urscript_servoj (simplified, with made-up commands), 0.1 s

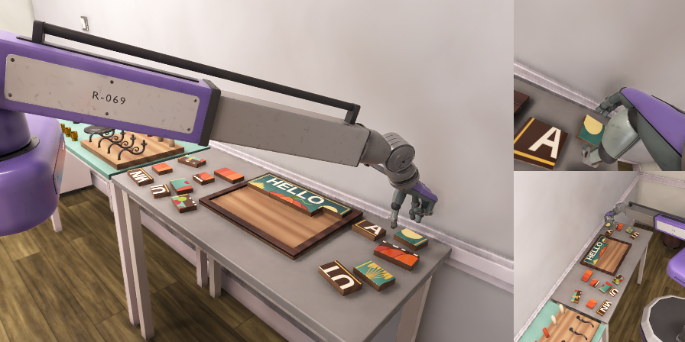R joints 6 75 282 11 -40 -17, 890 -46 790, -2 0 -100, 100 10 -2, 61, tips 15 8 122, 23 84 123, 6 85 123, -9 31 78, -18 32 70. Torso joints 692. Base. Camera 230 -632 1258, 36 84 -40, 92 -39 2
servoj([0.0987, 1.3067, 0.282, 0.1839, -0.6932, -0.2998])
rq_move(87)
set_thumb([0.015, 0.008, 0.122])
set_index([0.023, 0.084, 0.123])
set_middle([0.006, 0.085, 0.123])
set_ring([-0.009, 0.031, 0.078])
set_little([-0.018, 0.032, 0.070])
set_torso([0.692])
set_base([0.000, 0.000, 0.0000])

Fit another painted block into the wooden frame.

servoj([0.1328, 1.2977, 0.299, 0.3045, -0.6969, -0.5005])
rq_move(104)
set_thumb([0.015, 0.014, 0.122])
set_index([0.023, 0.081, 0.124])
set_middle([0.006, 0.081, 0.123])
set_ring([-0.009, 0.031, 0.076])
set_little([-0.017, 0.032, 0.070])
set_base([0.000, 0.000, -0.0002])
